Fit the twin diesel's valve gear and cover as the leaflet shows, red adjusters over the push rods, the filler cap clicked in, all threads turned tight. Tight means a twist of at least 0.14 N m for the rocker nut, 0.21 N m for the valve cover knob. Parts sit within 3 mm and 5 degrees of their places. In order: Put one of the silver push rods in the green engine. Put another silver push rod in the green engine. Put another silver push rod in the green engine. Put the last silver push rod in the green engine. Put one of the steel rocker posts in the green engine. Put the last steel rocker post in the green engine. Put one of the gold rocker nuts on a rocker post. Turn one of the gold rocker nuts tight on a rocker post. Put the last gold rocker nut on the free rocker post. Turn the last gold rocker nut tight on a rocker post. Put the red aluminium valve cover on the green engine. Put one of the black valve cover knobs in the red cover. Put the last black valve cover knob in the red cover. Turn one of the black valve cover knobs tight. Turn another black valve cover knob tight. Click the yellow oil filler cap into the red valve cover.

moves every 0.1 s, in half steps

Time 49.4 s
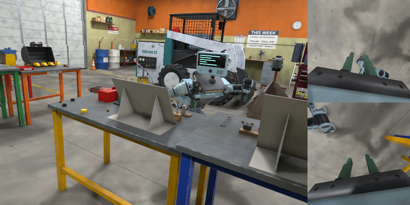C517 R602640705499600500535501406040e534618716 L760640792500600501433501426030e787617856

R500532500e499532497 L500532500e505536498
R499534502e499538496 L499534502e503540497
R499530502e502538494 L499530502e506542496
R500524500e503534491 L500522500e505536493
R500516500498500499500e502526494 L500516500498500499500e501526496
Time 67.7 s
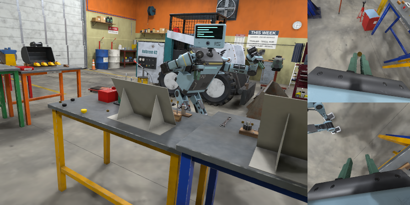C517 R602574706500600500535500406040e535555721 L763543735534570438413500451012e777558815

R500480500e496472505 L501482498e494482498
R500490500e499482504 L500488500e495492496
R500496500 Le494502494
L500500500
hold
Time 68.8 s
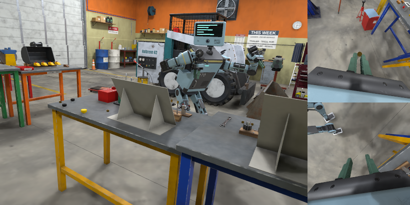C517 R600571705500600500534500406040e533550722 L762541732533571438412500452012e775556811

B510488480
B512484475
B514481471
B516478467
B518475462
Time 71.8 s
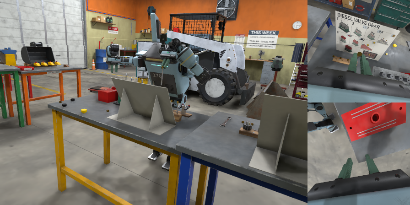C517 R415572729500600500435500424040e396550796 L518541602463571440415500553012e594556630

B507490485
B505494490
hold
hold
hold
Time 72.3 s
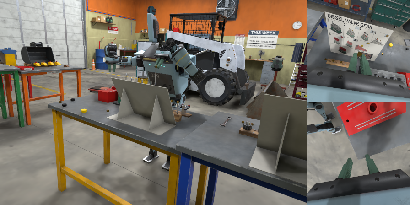C517 R410572733500600500433500426040e394550800 L509541603461571441417500556012e586556628

hold
hold
hold
hold
L494486530e494476498
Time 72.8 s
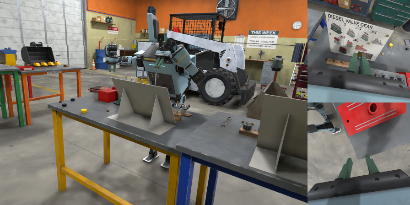C517 R410572733500600500433500426040e394550800 L509541603461571441417500556012e586556628

L482472562e495444496
L472458586501500498500e484418497
L466454596503502499500e476402502
Re500502500 L458458600504502499500e465400509
L453466598e456402516
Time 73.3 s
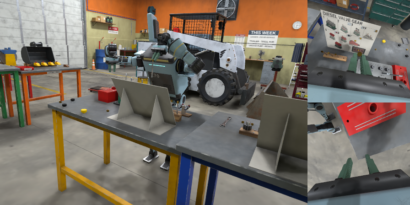C517 R410572733500600500433500426040e394550800 L502531625461572442417500556012e581535628

L445486595503500499500e452410521
L438506591503502499500e453418526
L433530582503502499500e451424531
L428548577e440440532
L424560571e421476525
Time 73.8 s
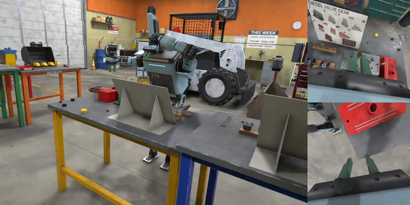C517 R410572733500600500433500426040e394551800 L485535648462573443417500556012e566514635

L422562566e407502522
L418564558e404514525
L418560552500502500500e406518531
L430548541e427518527
L447534530e448514522
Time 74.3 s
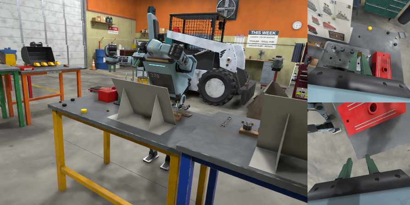C517 R410572733500600500433500426040e394551800 L464551663463574444417501556012e542516643

L471518515
L490506505
hold
hold
L507510505
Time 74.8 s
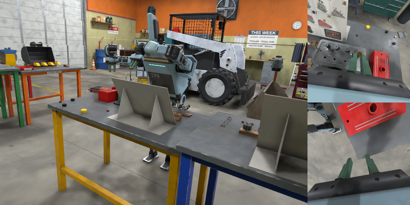C517 R410572733500600500433500426040e394551800 L460554665462574444417500556012e538517644

L510520508
L509524505
L504526501501500498500
L500534500
L499542502
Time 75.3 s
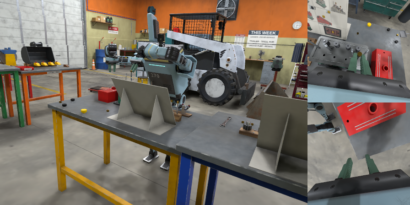C517 R410572733500600500433500426040e394551800 L462561666463574444417501556012e538521643

L500554500
L500566500e494532492
L502574501e494532494
L501568503e491532497
L499550502e496528494
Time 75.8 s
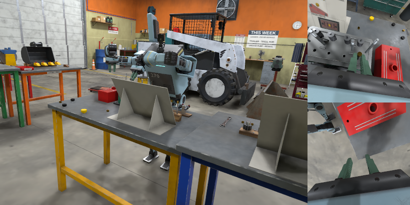C517 R410572733500600500433500426040e394551800 L462578666463574444417501556012e536530642

L500526500e496514499
L502512501e501504498
hold
L500504500
hold
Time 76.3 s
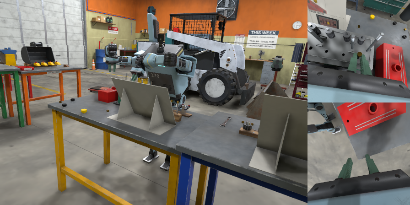C517 R410572733500600500433500426040e394551800 L462581666463574444417501556012e535531642

L500504500503500499523
hold
hold
hold
L501494498
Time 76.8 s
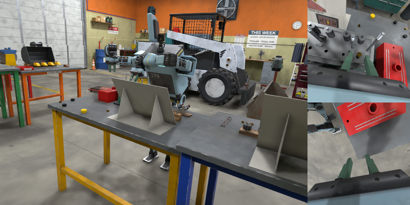C517 R410572733500600500433500426040e394551800 L462582666463574444417501556035e535531642

L504470495505500498500
L510442489511500493500
L528426469520500486500
L547426451528500480500
L564442433531500479500e583480468
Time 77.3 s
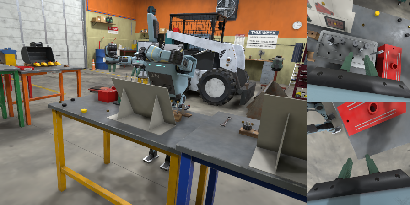C517 R410572733500600500433500426040e394551800 L469565659472586458418500557035e545526638

L572458422531500477500
L578468417533500478500
L581476414534500476500
L583488410534498476500e571504485
L582498412533498478500e562492492
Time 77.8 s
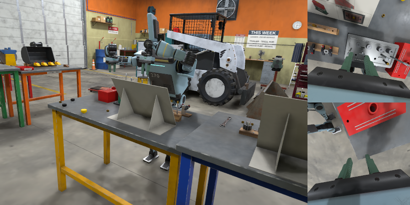C517 R410572733500600500433500426040e394550800 L491559636491599488418499557035e567526631

L579504413526500480500e555500494
L576512417520500486500e550498496
L569536418512500491500e556508497
L565556419
L564570421
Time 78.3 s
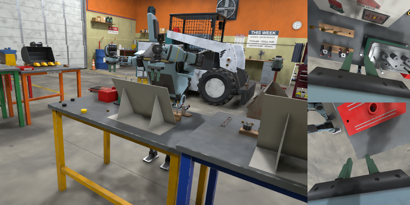C517 R410572733500600500433500426040e394550800 L510568613500600501418499557035e582529629

L563572423
L563574423
L561570424e539530499
L552558436e529520502
L540544453
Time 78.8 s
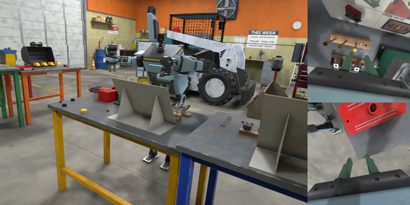C517 R410572733500600500433500426040e394551800 L525585594500600501418499557035e593538629

L522524474
hold
hold
hold
L496516501
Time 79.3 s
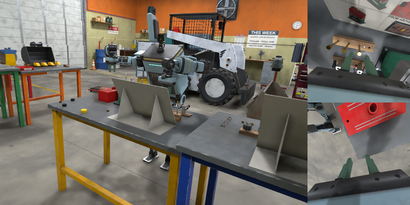C517 R410572733500600500433500426040e394551800 L527588592499600500418499557035e595540629

L494530500
L496534501
L497526501
L502514501
hold
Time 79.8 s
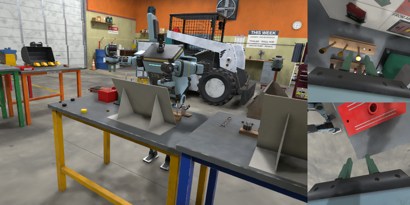C517 R410572733500600500433500426040e394551800 L526594592500600500418500557035e594543628

L500500500
hold
L500500500500500500466
L501500498
hold
hold
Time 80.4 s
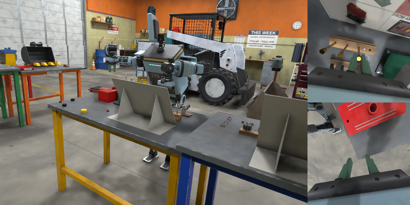C517 R410572733500600500433500426040e394551800 L526594592500600500418500557012e594543628

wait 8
L500496500
L500466500
L498432499
L499412504e495460502
Re501496504 L500414517e496458505
